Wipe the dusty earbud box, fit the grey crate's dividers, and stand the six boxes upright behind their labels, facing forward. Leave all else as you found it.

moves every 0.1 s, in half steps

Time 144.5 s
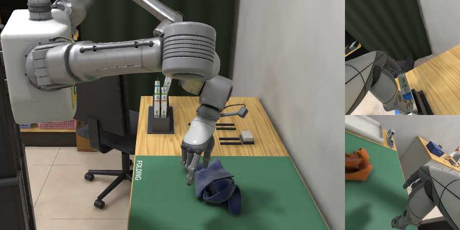C526 R516655486500600500446499416053t511504634i516599635m507547580r489544571e503558443 L497652687510600503508502400044t512492634i516409636m507453573r489456565e428555691

L509512498t499496500
L508512500t499496500
L506512499t499496500
L502512499t499496500
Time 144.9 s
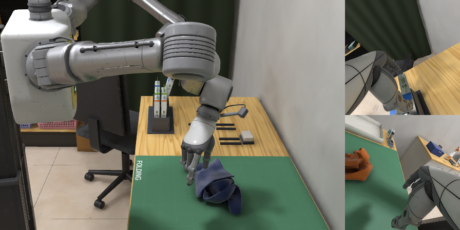C526 R516655486500600500446499416053t511504634i516599635m507547580r489544571e503558443 L499656687509600503508502400044t512491634i516409636m507453573r489456565e431557691

L499510498t499496500
Lt499496500
Lt499496500
Lt499496500
Lt499496500
L496498499t499496500
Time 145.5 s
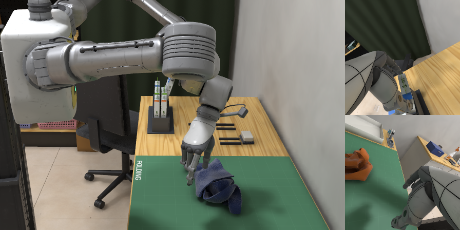C526 R516655486500600500446499416053t511504634i516599635m507547580r489544571e503558443 L498657687510600503508502400044t512492634i516409636m507453573r489456565e432557690

L490500500t499496500
L482500500t499496500
L474504498t499496500
L467510498501500502500t499496500
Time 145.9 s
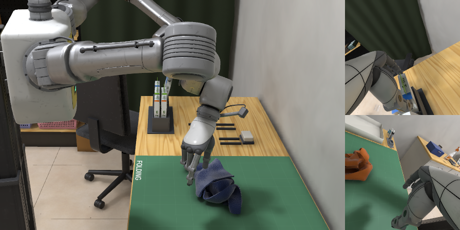C526 R516655486499600500446499416053t511504634i516599635m507547580r489544571e503558443 L495658687510600503508502400044t512491634i516409636m507453573r489456565e430557691

L469516501499500504500t499496500
L474522504495500505500t499496500
L482526506493500504500t499496500
L488524507493500504500t499496500
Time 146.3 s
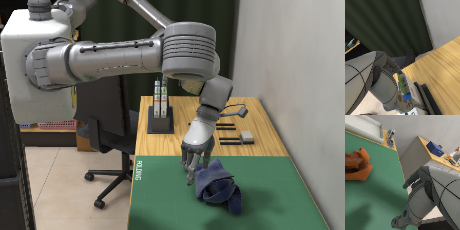C526 R516655486500600500446499416053t511504634i516599635m507547580r489544571e503558443 L490663688506600499508499400044t512491634i516409636m507453573r489456565e427559693

L493518504t499496500
L496512501498500501500t498496500
L498506500498500500500t498496500
Lt498496500
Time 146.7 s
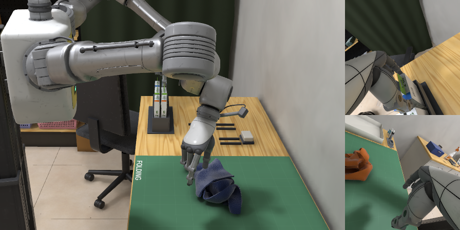C526 R516655486500600500446499416053t511504634i516599635m507547580r489544571e503558443 L489666689505600497508497400044t512492634i516409636m507453573r489456565e427561693

Lt498496500
Lt498496500
Lt499497500i501503500
Lt499499500i500501500
L499496498t500501500i500499500
hold
Lt500501500i500499500
Lt500501500i500499500
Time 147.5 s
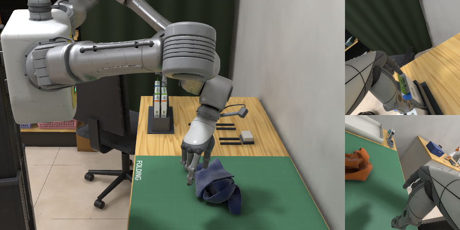C526 R516655486500600500446499416053t511504634i516599635m507547580r489544571e503558443 L489666689506600497508497400046t512492634i516408636m507453573r489456565e427561693

Lt500502500
hold
hold
L498480500t500503500i500498500
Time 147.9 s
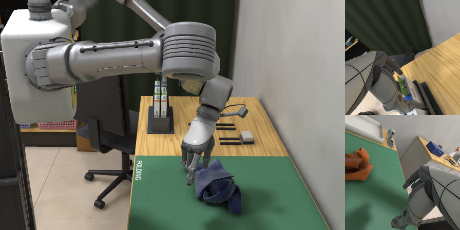C526 R516655486500600500446499416053t511504634i516599635m507547580r489544571e503558443 L490666689506600497508497400047t511493634i516407636m507453573r489456565e427561693

L498458501t499508500i500493500m500500502r500500502
L502438511t498510500i500489500m500500504r500501504e480474499
L506426520t498511500i500488500m500500505r500501504e476468498
L513424534t499509499i500489499m500500504r500500503
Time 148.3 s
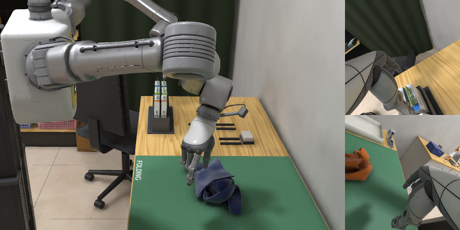C526 R516655486500600500446499416053t511504634i516599635m507547580r489544571e503557443 L490654691506600497508497400065t509505634i516395636m507453577r489457569e422555693

L516428545i500493499m500500503r500500502
L519432552r500500502
L521436552
L517448543
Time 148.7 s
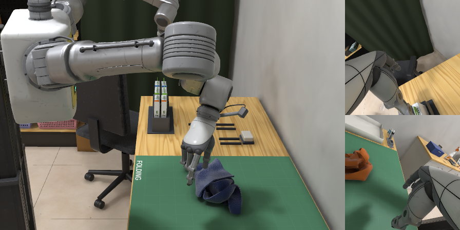C526 R516655487500600500446499416053t511504634i516599635m507547580r489544571e503557443 L495640702505600497508496400073t509510633i516388634m507453580r489457571e416552694

L511462531
L505480515
L500492502
hold
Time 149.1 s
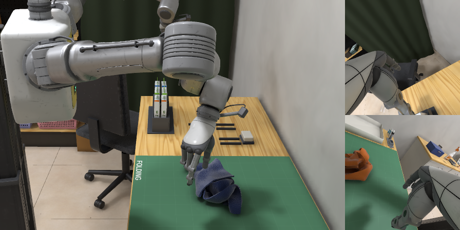C526 R516655487500600500446499416053t511504634i516599635m507547580r489544571e503557443 L496635707505600497508496400073t509510633i516388634m507453580r489457571e415551694

hold
hold
hold
hold
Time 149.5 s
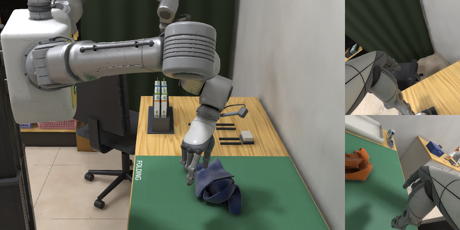C526 R516655487500600500446499416053t511504634i516599635m507547580r489544571e503557443 L496635706506600497508497400073t509510633i516388634m507453580r489457571e415551694

hold
hold
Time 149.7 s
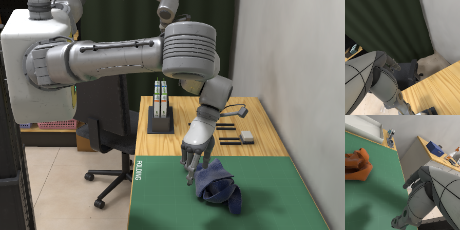C526 R516655487500600500446499416053t511504634i516599635m507547580r489544571e503557443 L496635706506600497508497400073t509510633i516388634m507453580r489457571e415551694

hold
hold
hold
hold
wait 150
done
